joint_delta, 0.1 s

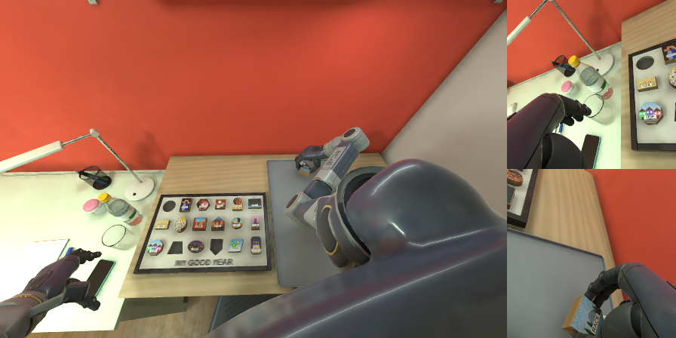R joints 35 33 36 80 21 -112 -90, 383 -479 75, 1 2 -100, 84 54 2, 37, tips 16 20 124, 23 72 125, 7 72 125, -10 40 58, -21 40 53. L joints 107 62 -99 141 46 -75 33, 330 272 186, 0 0 -100, -100 0 0, 96, tips 15 12 123, 21 -106 124, 4 -106 125, -13 -107 122, -28 -104 102. Torso joints 639. Base. Head -31 52. Camera 97 -38 673, 53 -31 -79, -51 -86 0

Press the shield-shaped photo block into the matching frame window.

R569479365491579467485485t504541484i498478493m499477491r499501499l500501499 L502499498501498501500500 B500500500
